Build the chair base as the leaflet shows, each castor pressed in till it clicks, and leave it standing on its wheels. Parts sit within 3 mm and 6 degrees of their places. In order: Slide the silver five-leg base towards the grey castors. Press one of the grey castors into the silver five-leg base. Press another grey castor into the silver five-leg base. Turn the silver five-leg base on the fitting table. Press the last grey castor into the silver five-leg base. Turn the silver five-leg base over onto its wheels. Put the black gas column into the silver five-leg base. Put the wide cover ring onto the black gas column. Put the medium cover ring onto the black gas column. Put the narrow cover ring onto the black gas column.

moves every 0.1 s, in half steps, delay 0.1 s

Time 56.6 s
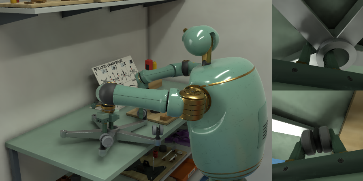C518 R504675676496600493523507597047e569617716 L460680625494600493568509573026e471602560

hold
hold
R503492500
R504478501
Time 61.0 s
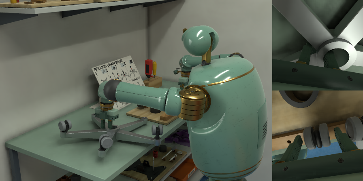C518 R573671744501600500558500581074e640608716 L458680635495600494590502457026e475602571

R503508497
hold
hold
R503498500501500501460
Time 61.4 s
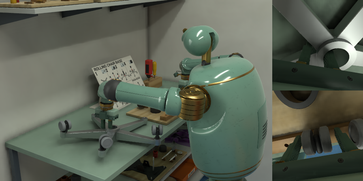C518 R573674743500600500558500581074e640608716 L458680635495600494590502457026e475602571

R503498500501500501460
R504498498500500500460
R503496497500500500490
R501498499500500500490
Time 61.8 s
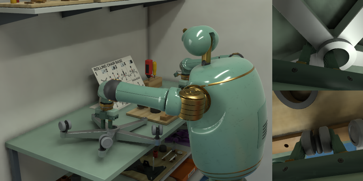C518 R574674743500600500558500581048e640608716 L458680635495600494590502457026e475602571

R503498500500500500490
hold
hold
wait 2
R501484499
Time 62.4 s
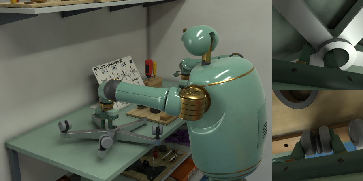C518 R574674743500600500558500581048e640608716 L458680635495600494590502457026e475602571

R500468497
R497446492
R489434485499498501500
R467446462499494501500
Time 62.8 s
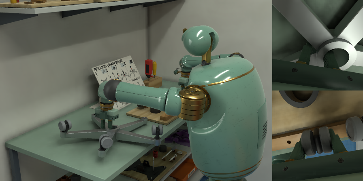C518 R573668743500600500558500581048e640607716 L458680635495600494590502457026e475602571

R443468441499490501500
R429484429497488500500
R426490426497488500500
R426490426497488503500e439500523
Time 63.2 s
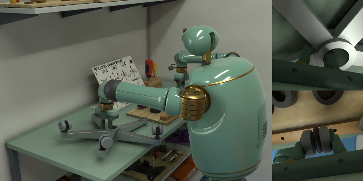C518 R562661733499600499553501585048e634607719 L458680635495600494590502457026e475602571

R428490425497488503500e433492521
R428490425497488503500e430494518
R428494425499486501500
R428494428497486503500
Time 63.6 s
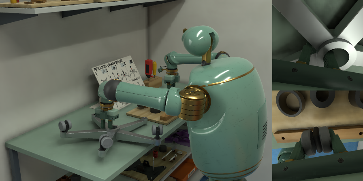C518 R546659717499600498546503589048e619607723 L458680635495600494590502457026e475602571

R428494428497488503500
R428494425497488503500
R426496426497488503500
R426496426497488503500
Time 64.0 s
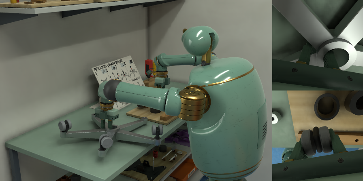C518 R530659702498600496537504593048e601606725 L458680635495600494590502457026e475602571

R428496428497488503500
R429496426497488503500
R431496430497488503500
R446496444499490501500
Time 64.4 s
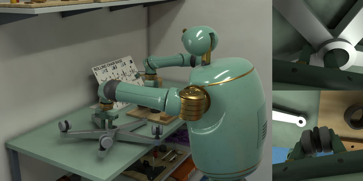C518 R514659686498600494528507596048e580606721 L458680635495600494590502457026e475602571

R464496462499494501500
R485498481
R497498495
hold
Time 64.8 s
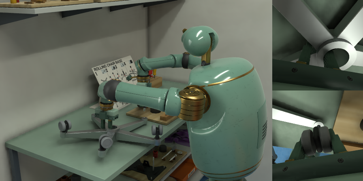C518 R505659678498600493524508597048e570606717 L458680635495600494590502457026e475602571

hold
R504506498
R504518498
R506534500
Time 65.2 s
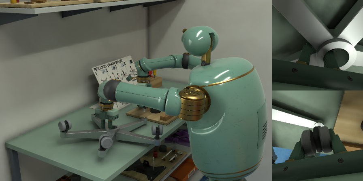C518 R505660678498600493524508597048e570606717 L458680635495600494590502457026e475602571

R504544498
R504540498
R503528497
R500518497
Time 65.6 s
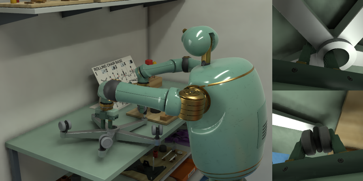C518 R505669678498600493524508597048e570611717 L458680635495600494590502457026e475602571

R500516497
R499516499
R497514500
R499516499501500501500
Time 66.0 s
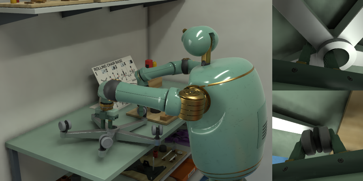C518 R504673677498600493524508597048e569614716 L458680635495600494591502458026e475602571

R503518497
R505520497
R505520497
R507526498
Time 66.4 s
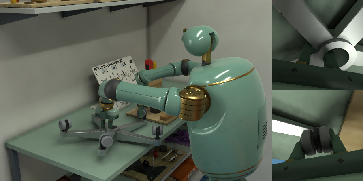C518 R504675677496600493524507597048e569616716 L458680635493599492590503457026e476602572

R507528498
hold
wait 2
R506512500
R504500501500500497527
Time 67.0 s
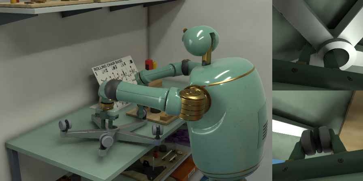C518 R504676677496600493523508597048e569616716 L458680635494600492591502458026e476602572

R504496501
hold
R503494497500500500500 L505486497
R501494499
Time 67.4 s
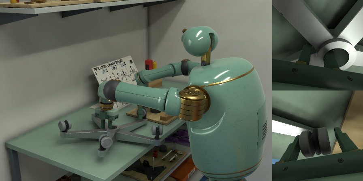C518 R504676677497600493523508597075e569616716 L458680635495600494590502457026e475602571

R503480500
R506458502
R509430505
R515412510
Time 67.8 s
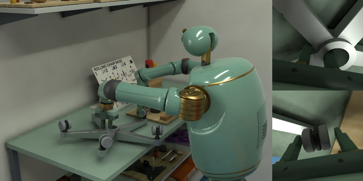C518 R504671678497600493523508597075e569613717 L458680635494600493590502457026e475602571

R536426532501504499500 L504480498498504496500
R558454555501508499500 L506476500498508496500
R572480569501510499500 L509474502497518495500
R577492573501510499500 L512478505494528495500
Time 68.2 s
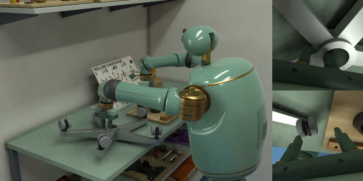C518 R511657684497600494526507596075e577605720 L457679635495600494589502454026e475602571

R578500575501510499500 L510482506496534496500
R580500576501510499500 L510486506496534496500
R580500576503510497500 L510488506496532496500
R577500576503510497500 L513488506496532496500
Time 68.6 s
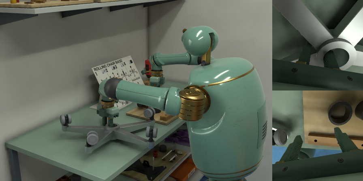C518 R526657700497600494533506594075e597605724 L459678637495600494574500433026e476601572

R577500576503510497500 L512488505496532496500
R578498575501510499500 L513486503493534496500
R578498575501510499500 L513486503494532498500
R578500575503510500500 L513488503496532499500
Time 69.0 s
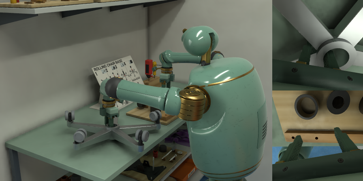C518 R542657717498600496540505592075e616606724 L461678639496600494554497416026e477601574

R575498575504510498500 L513488501494532498500
R575498575503510497500 L514488499491534498500
R575498575503510497500 L516486501493532499500
R578498575503510500500 L516486501494532498500
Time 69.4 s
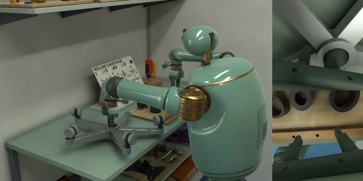C518 R555657731498600497546503589075e629607720 L463678640496600494532496405026e477600575

R577498573503510500500 L514486499494532498500
R577500573504510498500 L513488498493534499500
R575500575504510498500 L513494498493532502500
R572498572503510500500 L513498498494526500500
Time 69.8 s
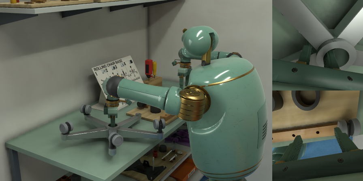C518 R573657749499600499553502585075e638607717 L465678640496600494502494400026e478600575

R557496556501508499500 L508500497494514500500
R540498536501506499500 L504496496493504502500
R519498517 L501492496495500503500
L503488497
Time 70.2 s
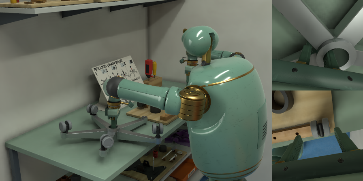C518 R585657762499600499558501582075e641607715 L467681640496600493489493401026e478601576

L503486497495502503500
hold
hold
L503486497496500502500
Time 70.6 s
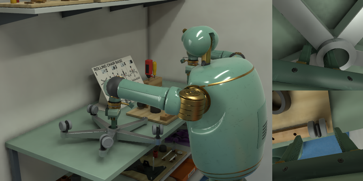C518 R586657762500600499558501581075e641607715 L467681640494600493488493401026e478601576

R503506497
R507520495
R510538495
R507550495
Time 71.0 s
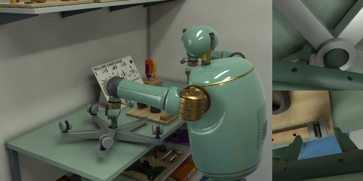C518 R586659762500600500558501581075e641607715 L467681640495600494488493401026e478601576

R504554498503500500500
R503550500
R503540497
R503526497
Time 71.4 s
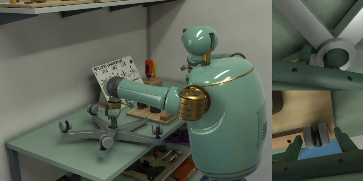C518 R587670762500600500558500581075e642607715 L467681641495600494488493401026e478601576

R504512498
hold
hold
R501498499
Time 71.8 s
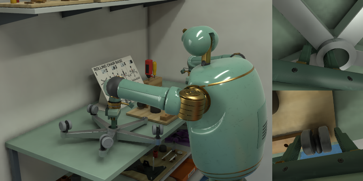C518 R587674762500600500558500581075e642608715 L467681641495600494488493401026e478601576

R501498499500500500460
R501498499500500500460
R501498499500500500460
R504498498500500500490
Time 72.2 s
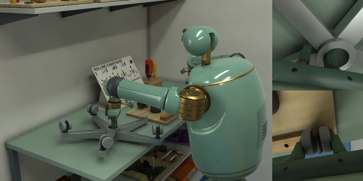C518 R587674762500600500558500581047e641608715 L467681640495600494488493401026e478601576

R504498498500500500490
R504498498500500500490
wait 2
R501498499
hold
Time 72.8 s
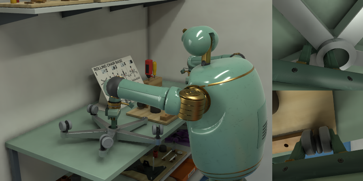C518 R587674762500600500558500581047e641608715 L467681640495600494488493401026e478601576

hold
hold
R504484498
R503466497
R495444490
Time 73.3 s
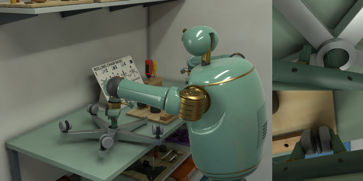C518 R587673762500600500558500581047e641608715 L467681641495600494488493401026e478601576

R482432478499498501500
R456446453499494501500
R435472429499490501500
R424488419497490500500
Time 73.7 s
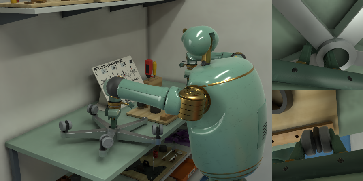C518 R582662757499600500557500583047e642607715 L467681641495600494488493401026e478601576

R421490417496490502500
R420492415496488502500
R423492415497488503500
R423492415497488503500e446498522
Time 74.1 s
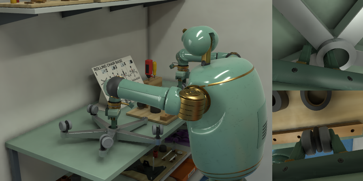C518 R565660740499600499550501587047e635607718 L467681641495600494488493401026e478601576

R423494415497490500500e438496522
R421492417499490501500e428492521
R423494418497488503500e426496517 L504490496
R421494417497488503500
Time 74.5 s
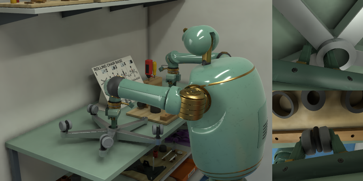C518 R550660725499600498544503590047e621607723 L467681640494600494488493401026e478601576

R424496414497490503500
R424494417497490503500
R423496418497488503500
R423496418499488501500
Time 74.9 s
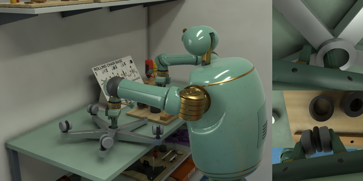C518 R531659705498600496535505593047e603606725 L467681640495600494488493401026e478600576

R423496418499490501500
R423496418497490503500
R426496421497490503500
R443496438497492503500
